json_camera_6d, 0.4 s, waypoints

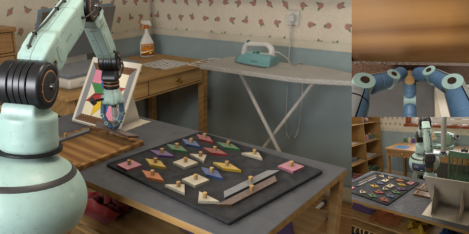R -239 32 1813, 2 95 30, -25 -28 93, 8, tips 0 -13 146, 10 6 146, -10 5 146. Base. Camera 1413, -2 -95 -30
{"arm": {"position": [-0.239, 0.032, 1.813], "rotation": [-0.968, 0.094, -0.234, -0.251, -0.284, 0.925], "gripper": 0.008, "thumb": [0.000, -0.013, 0.146], "index": [0.010, 0.006, 0.146], "middle": [-0.010, 0.005, 0.146]}, "base": [0.000, 0.000, 0.000]}

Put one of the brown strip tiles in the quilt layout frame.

{"arm": {"position": [-0.261, 0.028, 1.836], "rotation": [-0.943, 0.120, -0.310, -0.331, -0.280, 0.901], "gripper": 0.000, "thumb": [0.000, -0.008, 0.143], "index": [0.004, 0.003, 0.142], "middle": [-0.003, 0.001, 0.143]}, "base": [0.000, 0.000, 0.000]}
